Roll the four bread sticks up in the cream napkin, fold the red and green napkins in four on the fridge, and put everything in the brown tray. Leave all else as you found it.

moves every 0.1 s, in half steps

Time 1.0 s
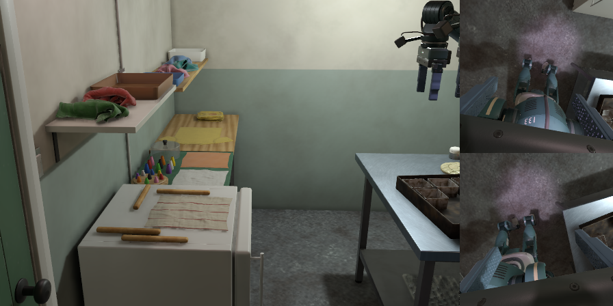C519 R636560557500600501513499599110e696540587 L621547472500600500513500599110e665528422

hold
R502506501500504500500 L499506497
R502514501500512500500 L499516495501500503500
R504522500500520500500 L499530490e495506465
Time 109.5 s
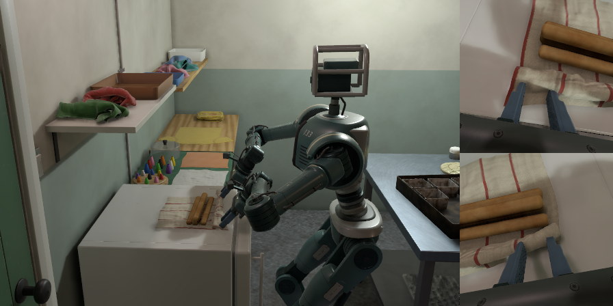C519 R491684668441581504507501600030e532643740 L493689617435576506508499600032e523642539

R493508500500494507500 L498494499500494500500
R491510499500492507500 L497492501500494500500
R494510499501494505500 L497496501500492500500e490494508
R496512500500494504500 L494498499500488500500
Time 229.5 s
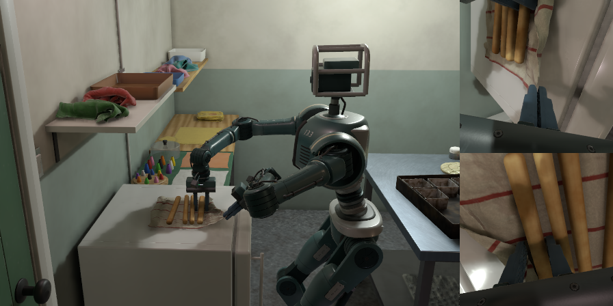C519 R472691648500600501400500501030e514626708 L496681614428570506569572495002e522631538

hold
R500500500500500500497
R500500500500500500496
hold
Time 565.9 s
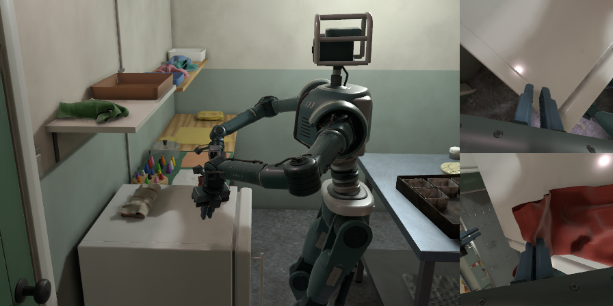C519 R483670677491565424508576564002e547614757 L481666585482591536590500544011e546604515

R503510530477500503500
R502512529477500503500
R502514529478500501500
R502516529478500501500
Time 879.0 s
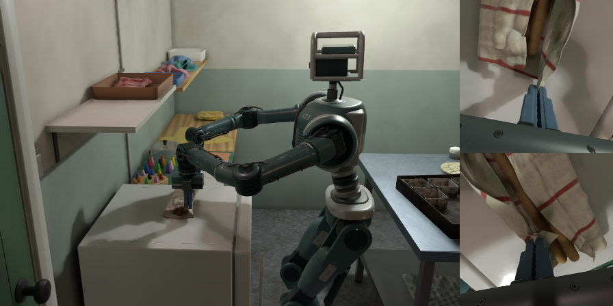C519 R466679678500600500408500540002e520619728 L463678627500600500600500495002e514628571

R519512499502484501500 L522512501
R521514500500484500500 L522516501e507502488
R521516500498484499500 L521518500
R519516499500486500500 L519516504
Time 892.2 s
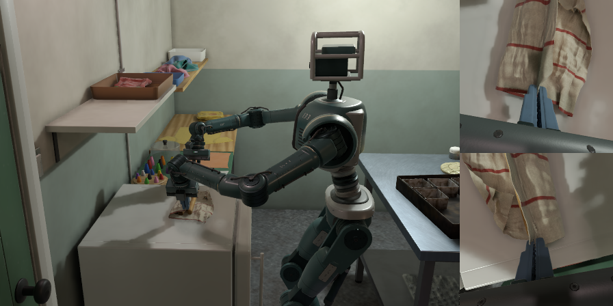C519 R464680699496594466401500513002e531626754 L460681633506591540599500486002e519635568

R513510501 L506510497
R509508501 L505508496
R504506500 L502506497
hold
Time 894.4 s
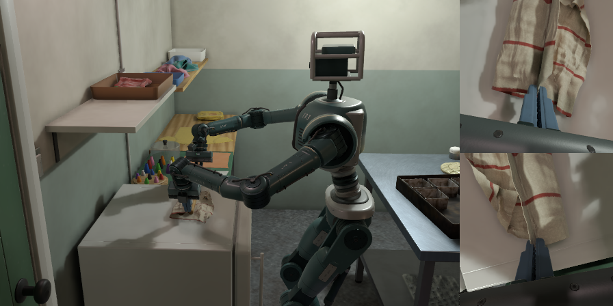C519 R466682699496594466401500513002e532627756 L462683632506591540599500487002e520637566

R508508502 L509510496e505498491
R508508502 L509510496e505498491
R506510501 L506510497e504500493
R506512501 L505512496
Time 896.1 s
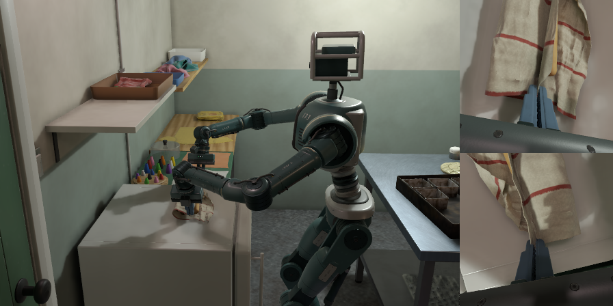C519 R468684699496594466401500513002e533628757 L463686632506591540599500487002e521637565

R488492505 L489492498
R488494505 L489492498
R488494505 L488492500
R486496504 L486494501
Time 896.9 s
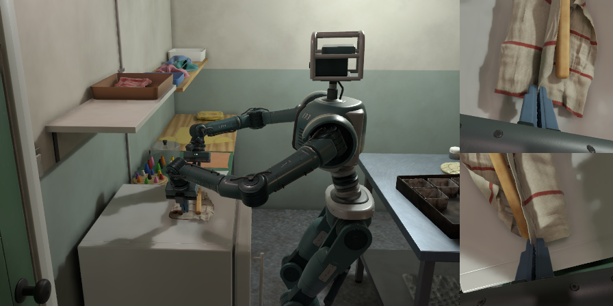C519 R464682699496594466401500513002e531627754 L459683632506591540599500487002e518636568

L498500499
hold
R498502503
hold
L499502497
R502506504 L501508498
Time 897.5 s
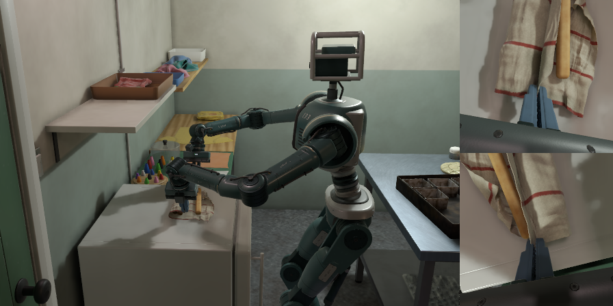C519 R463682699496594466401500513002e531627754 L459683633506591540599500486002e518636568

R506510501502500501510 L505514499500500500508
R511512502502500501509 L511514497
R514510499500500500514 L513510498500500500511
R518506497 L517502498
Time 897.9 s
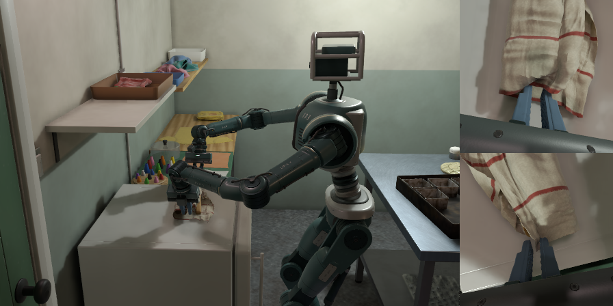C519 R466684700495594466401500513017e532628756 L461685632506591540599500487018e520637567

R523500497500500500503 L523496497
R524494498 L527494497
R524492498501500498505 L527492497498500499506
R517490498503500499500 L517490498493498500500
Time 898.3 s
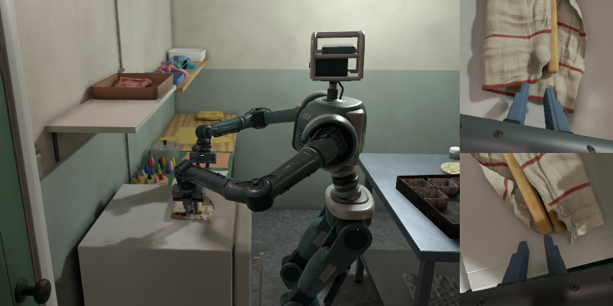C519 R471683699495594466401500513025e535628759 L466684631506592540599500487024e522637563

R510486499504500500505 L507484500486496501506
R505484499505500499500 L503478502480496502500
R504480500505500499506 L503474506480496502506
R503478499507500500500 L503472511480496502500
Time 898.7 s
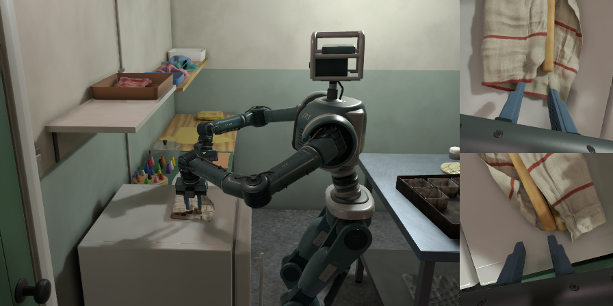C519 R472680699496595470401500514036e534625760 L467680632503596528599500490036e520634564

R503480499507500500505 L505476512478494501504
R503484499506500497500 L502482513480494502500
R503488499505500499504 L501488514483494502500
R504490498507500500500 L502494517486494501500
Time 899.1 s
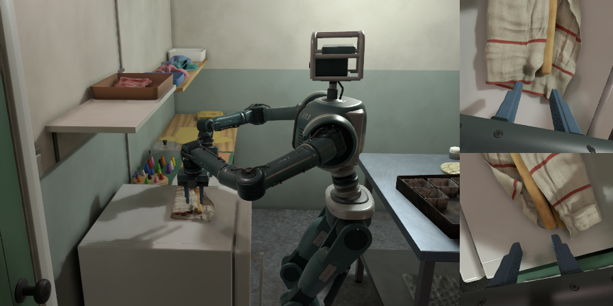C519 R473676699497597474401500514045e533623759 L468676635501599514600500494040e516631570

R504492498507500500504 L503496518488494500500
R503492495505500499500 L501498522490494501500
R501492494505500499504 L500498523491494499503
R501494494507500500500 L503498527491496499500
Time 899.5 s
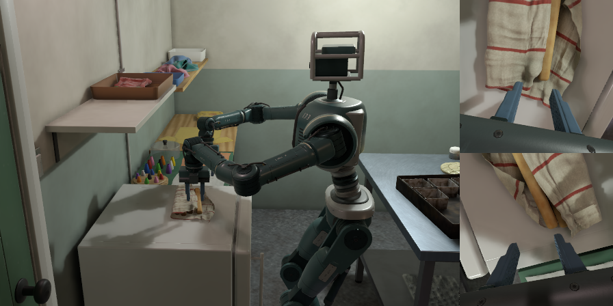C519 R473674698497598479401500514053e532621757 L468675639500600506600500499043e513630576

R501496494 L501500526491496499500e486490531
R501498494504500500500 L501500522493496500500
L502500517495496501500
R501500498503500499500
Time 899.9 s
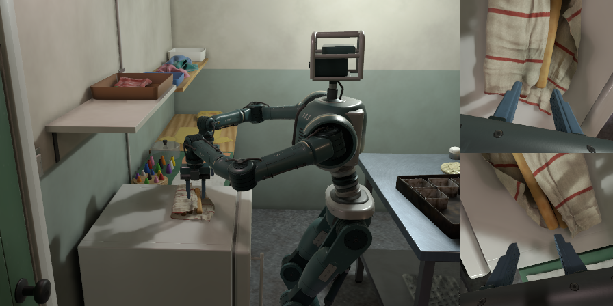C519 R474673697497598482401500514053e531620756 L468675644500600500600500502043e510628581

R500500500501500498503
hold
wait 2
L499500502
hold
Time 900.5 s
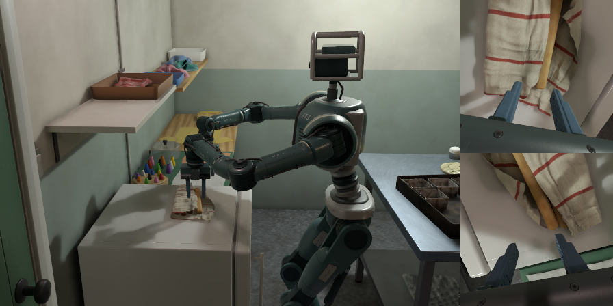C519 R474673697498598483401500514056e530620755 L468675644500600500600500502043e510628582

L500500500498500499500
hold
hold
L496502495507502500500
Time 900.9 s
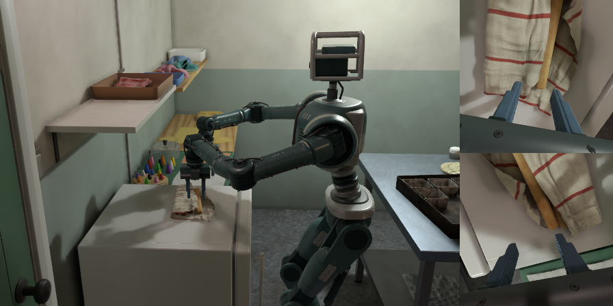C519 R474673697498598483401500514056e530620755 L468675644500600499600500502043e510628582

L491506488514502499500
L487510479521504500500
L484514476526506499500
L483514474528506500500
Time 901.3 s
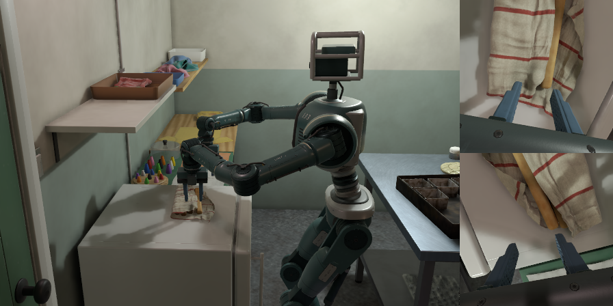C519 R474673697498598483401500514056e530620755 L466677640501599514600499499043e513631575

L481514473528504500500
L483512474528504500500
L483512474528506500500
L487510479522504499500
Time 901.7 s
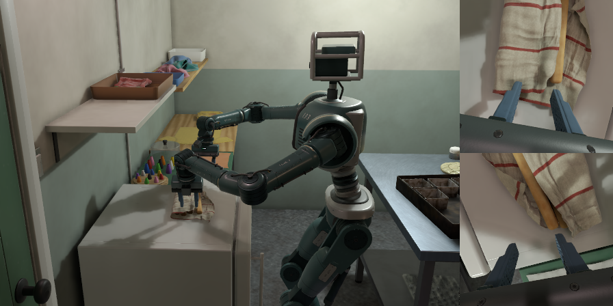C519 R474673697498598483401500514056e530620756 L462680635502594534600500495043e518635567

L490506485514502499500
L494502494507502500500
hold
hold
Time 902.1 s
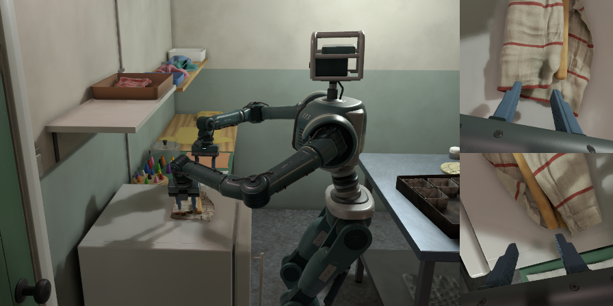C519 R474673697498598483401500514056e530620756 L461681633503591540600500493043e520636566

hold
L504500505496498500497
L507502509490498501500
L508504514486498501497
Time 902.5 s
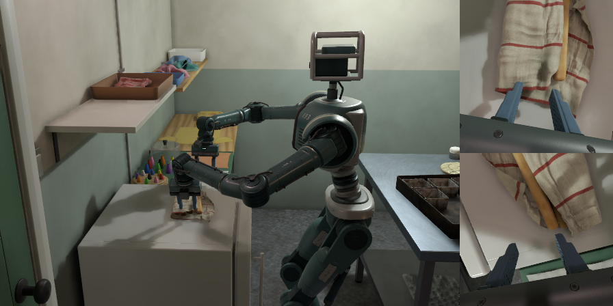C519 R474673697498598483401500514056e530620755 L461681634502593536600500495037e519635567

L508506514483498502500
L506508510481496501497
L505510507483496502500
L503514506488498500500
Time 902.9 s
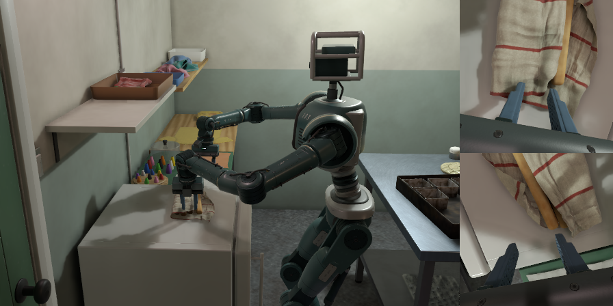C519 R474673697498598483401500514056e530620755 L463683636501597524600500497034e517634570

L501518503493500500500
L500516500496500500500
L500514500
L500508500498500499497
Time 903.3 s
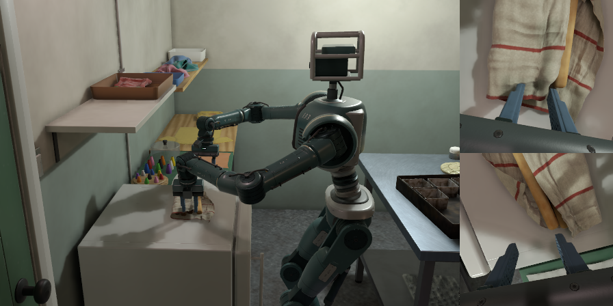C519 R474673696498598483401500514056e530620755 L463686637501598521600500497034e516635572

hold
hold
hold
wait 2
L502500501500500500497
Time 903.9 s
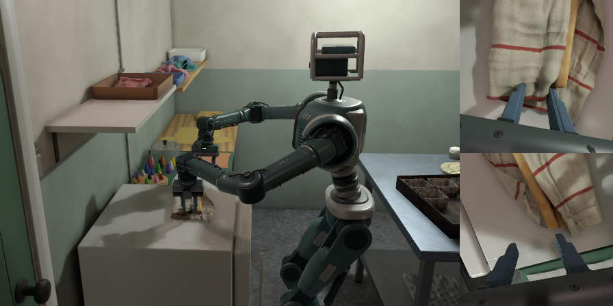C519 R474673697498598483401500514056e530620755 L463686637501598521600499497030e516635572

hold
L503500499500500500497
hold
L503500499500500500497
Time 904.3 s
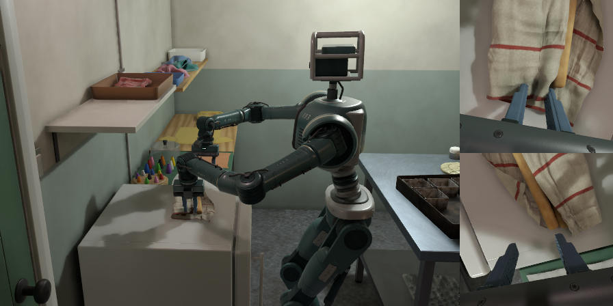C519 R474673697498598483401500514056e530620755 L463686637501598521600499497022e516635572

hold
L503500499500500500497
hold
L503500499500500500497
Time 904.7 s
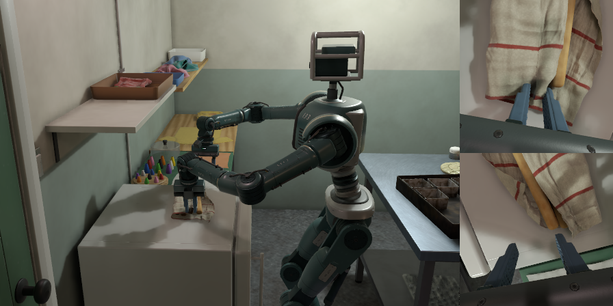C519 R474673697498598483401500514056e530620755 L464686636501598521600500497016e517635572

hold
L502500501500500500497
L502500501
L503500499500500500497
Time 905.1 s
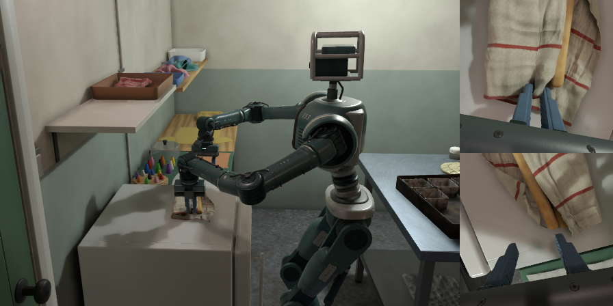C519 R474673697498598483401500514056e530620755 L464686637501598521600500497010e517636571

hold
L500500500500500500497
hold
L499500502500500500497
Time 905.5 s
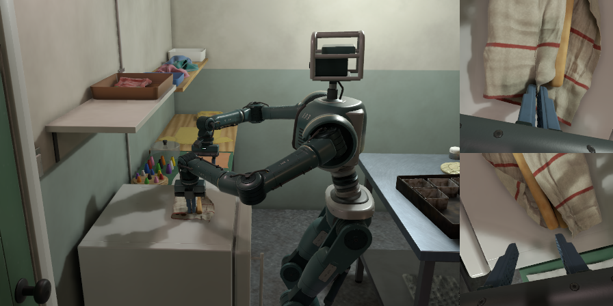C519 R474673697498598483401500514056e530620755 L464686636501598521600499497002e517636571

hold
hold
L497494498
L493486496
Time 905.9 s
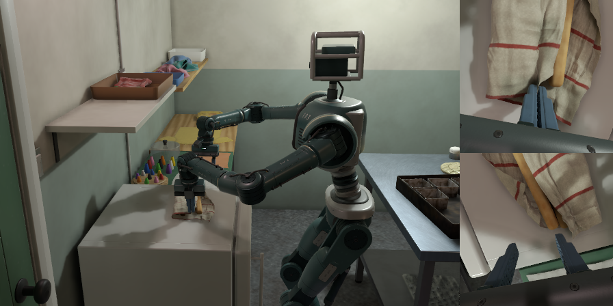C519 R474673697498598483401500514056e530620755 L464685636501598521600500497002e517635571

L489478496500500500507
L485474494
L482476494
L480478495
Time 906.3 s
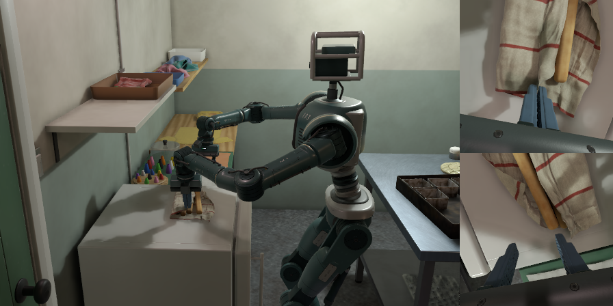C519 R474673697498598483401500514056e530620755 L461680635501598521600499497002e515633572

L480480495501500503500e491480504
L477480496500498507500e492482502
L474482496500498507500
L470482499500498507500
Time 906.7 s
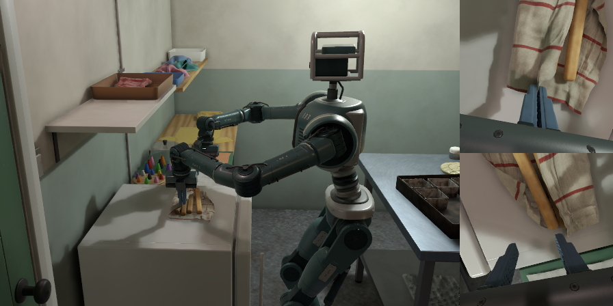C519 R474673696498598483401500514056e530620755 L455676634497598521600503498002e514630573

L468484500500498507500
L469488501500498507500
L469492501499498509500
L468498500499498509500
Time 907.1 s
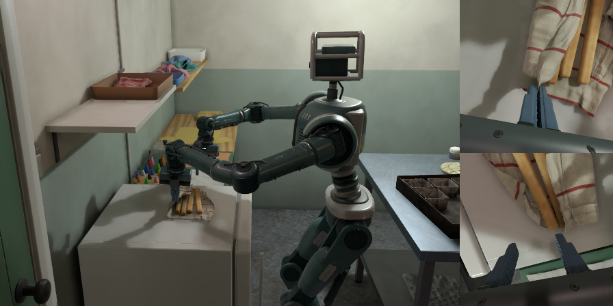C519 R474673697498598483401500514056e530620755 L449674634491597521600509499002e512628576

L468504500499498509500
L467506501500498512500
L467506501501498514500
L468508502501498514500
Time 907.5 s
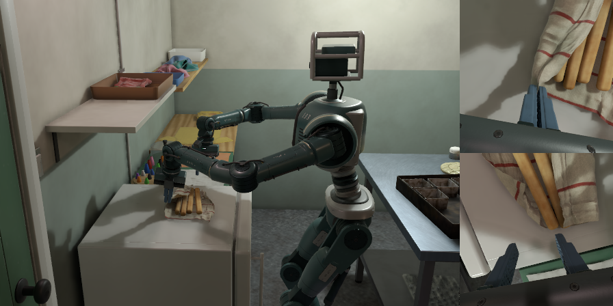C519 R474673697498598483401500514056e530620755 L441675635482596521598518501002e511628578

L470512503500498512500
L472512504500498512500
L473514503500498512500
L473518503500498512500
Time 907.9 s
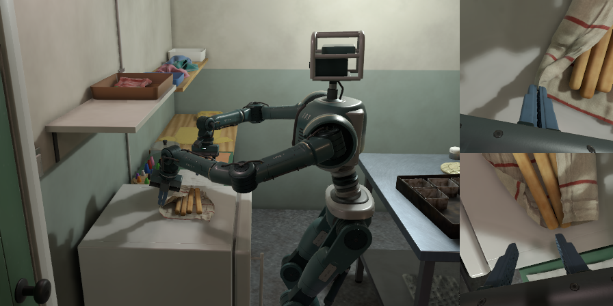C519 R474673697498598483401500514056e530620755 L435678635474594521597526502002e511629580

L475522504500496512500
L479522504501498510500
L483520502500498507500
L488516500500498507500
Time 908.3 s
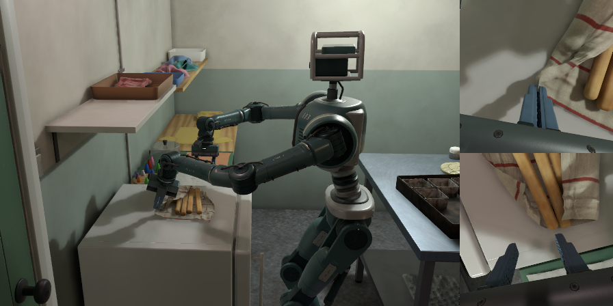C519 R474673697498598483401500514056e530620755 L431682636468592521595532504002e511632582

hold
hold
hold
hold
R493502500497498501497
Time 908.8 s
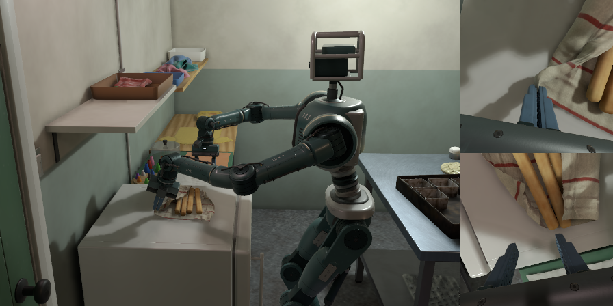C519 R474673697498598483401500514056e530620755 L431683636466592521594533504002e511632582

R484506500497496501500
R475510499496494500497
R469512501493494500500
R467512501493494500497
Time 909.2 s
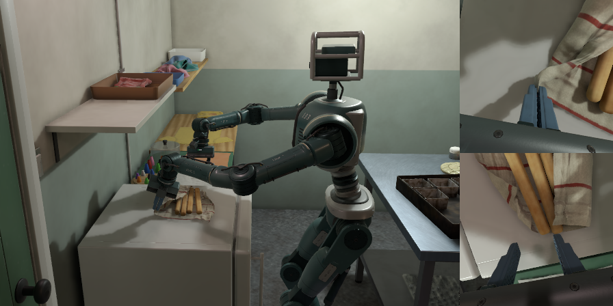C519 R468676697498598478400501510047e529621753 L431683636466592521594533504002e511632582

R467512501493492500500
R467512501493492500497
R467512501493494500500
R474510501495496501497
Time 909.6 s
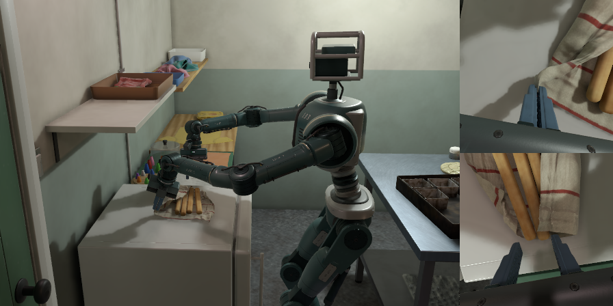C519 R461678697500596473400501504041e527623748 L431683636466592521594533504002e511632582

R481506501496496502500
hold
hold
hold
hold
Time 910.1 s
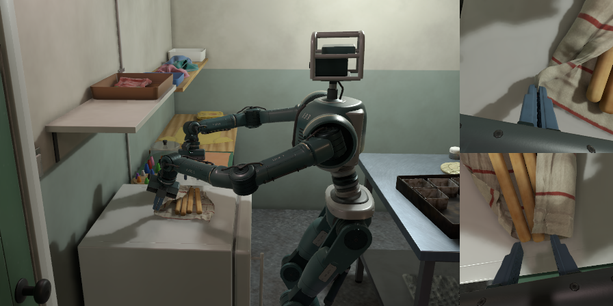C519 R459679697499596472400500503041e526623746 L431683636466592521594533504002e511632582

hold
R499504497503500499496
R499508495
R498512492504500500497
R496514491507500500497
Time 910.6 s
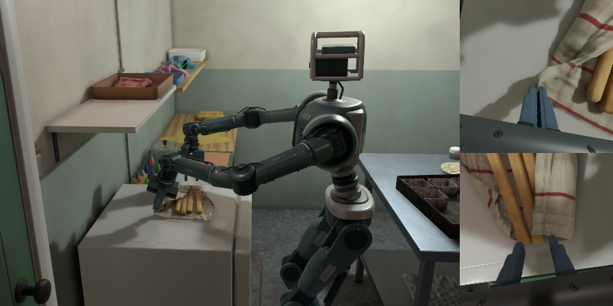C519 R459680696499597474400500503036e526624744 L431683636466592521594533504002e511632582

R497516489509500501497
R499516490509500501496
R500518493509500501500
R499518495507500500500
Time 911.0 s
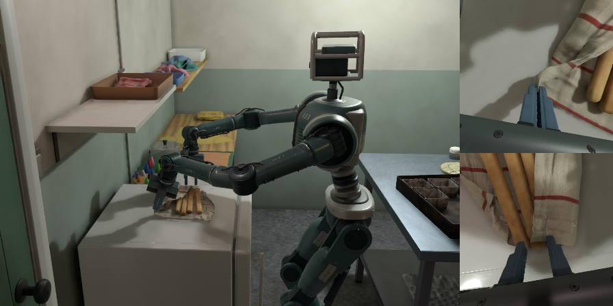C519 R459684694499598481400500503030e524624740 L431683636466592521594533504002e511632582

R499516495507500500500
R500510496
R501504498503500499500
hold
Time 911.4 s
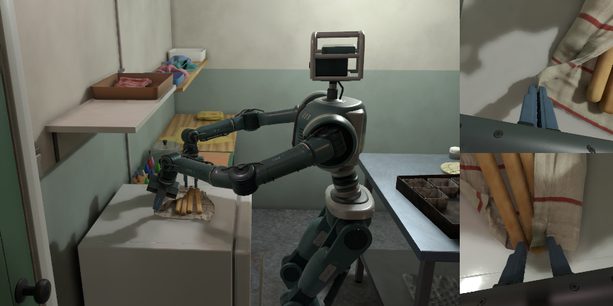C519 R459686693500599484400500503030e524624738 L431683636466592521594533504002e511632582

hold
R500500500500500500497
R502500501
R503500499500500500497
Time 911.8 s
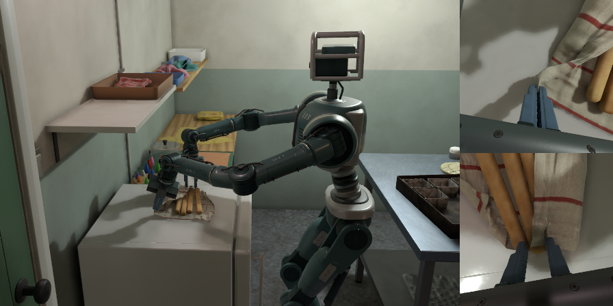C519 R459686693500599484400500503027e524624738 L431683636466592521594533504002e511632582

R503500499
R503500499500500500497
hold
R502500501500500500497
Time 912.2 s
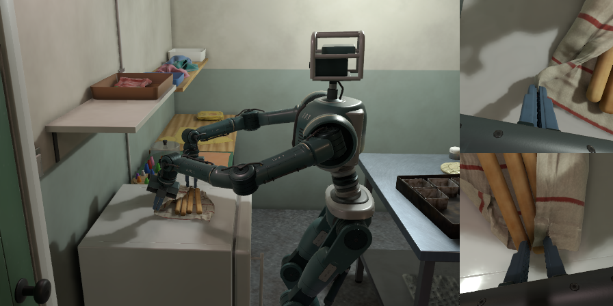C519 R459686693500599484400500503021e524624739 L431683636466592521594533504002e511632582

R502500501
R503500499500500500497
R503500499
R503500499500500500497
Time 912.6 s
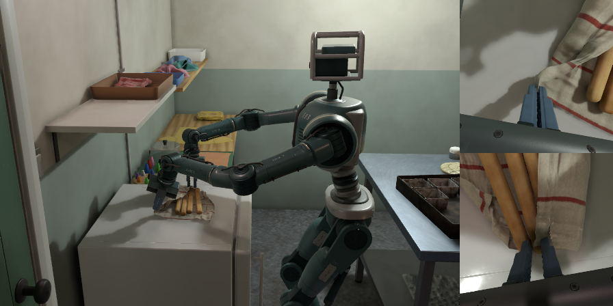C519 R460686693500599484400500503015e524624739 L431683636466592521594533504002e511632582

hold
R502500501500500500497
hold
R500500500500500500497
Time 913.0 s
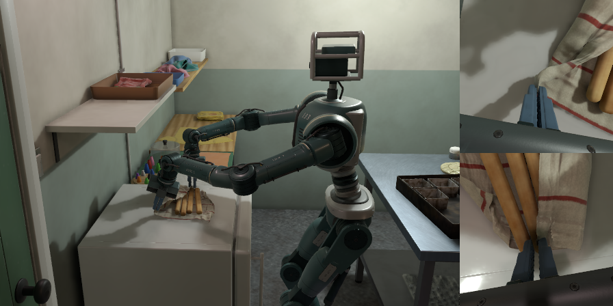C519 R460686693500599484400500503009e524624740 L431683636466592521594533504002e511632582

hold
R500500500500500500497
R500500500
hold
